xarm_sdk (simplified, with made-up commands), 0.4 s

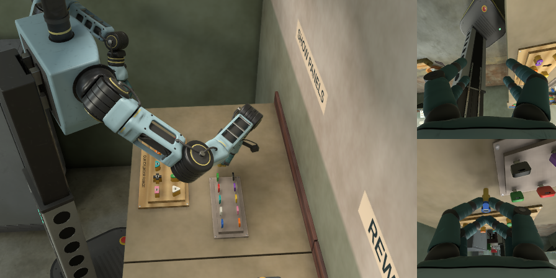R 430 -218 72, -30 29 -91, -68 -73 -1, 3, tips 19 -11 129, 19 9 129, -19 5 128, -19 -6 128. L 230 188 134, -30 -31 -90, 72 -70 0, 64, tips 18 40 131, 19 -40 131, -19 -40 131, -19 40 131. Base. Camera -209 -1192 1255, 38 62 -68, 85 -53 -1
right.set_servo_cartesian([430.1, -218.2, 72.0, -179.6, 24.7, -42.9])
right.set_gripper_position(25)
right.move_thumb(19.0, -10.6, 129.2)
right.move_index(18.6, 8.9, 129.2)
right.move_middle(-18.6, 4.5, 128.2)
right.move_ring(-18.6, -5.7, 127.7)
left.set_servo_cartesian([229.8, 188.1, 133.7, 179.9, 25.2, 45.8])
left.set_gripper_position(490)
left.move_thumb(18.1, 40.2, 130.9)
left.move_index(18.6, -40.4, 131.3)
left.move_middle(-18.6, -40.0, 131.4)
left.move_ring(-18.6, 40.2, 131.1)
base.move(0.0, 0.0, 0.0)

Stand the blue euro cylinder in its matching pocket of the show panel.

right.set_servo_cartesian([408.2, -201.7, 72.4, -180.0, 24.7, -14.0])
right.set_gripper_position(0)
right.move_thumb(18.9, 4.3, 121.9)
right.move_index(18.6, -13.7, 116.4)
right.move_middle(-18.6, -14.9, 116.1)
right.move_ring(-18.6, 13.3, 116.3)
left.set_servo_cartesian([229.6, 188.1, 133.8, 179.9, 25.2, 45.8])
left.set_gripper_position(492)
left.move_thumb(18.1, 40.4, 130.9)
left.move_index(18.6, -40.1, 131.5)
left.move_middle(-18.6, -39.8, 131.6)
left.move_ring(-18.6, 40.6, 131.1)
